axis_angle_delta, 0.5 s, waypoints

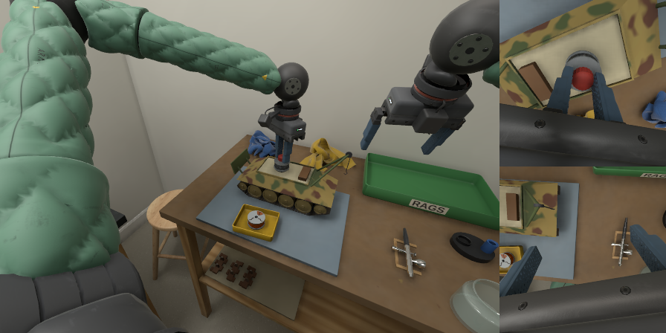R 628 66 264, 30 17 -94, 48 -88 0, 110. L 622 324 146, 0 1 -100, 38 92 0, 25. Camera 130 58 476, 65 52 -55, 62 -79 0

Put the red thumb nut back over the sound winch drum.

right position: 0.0 0.0 0.0
left position: 0.2 -0.1 -0.1; rotation: -0.01 0.00 -1.00 64.2; gripper: 0.0
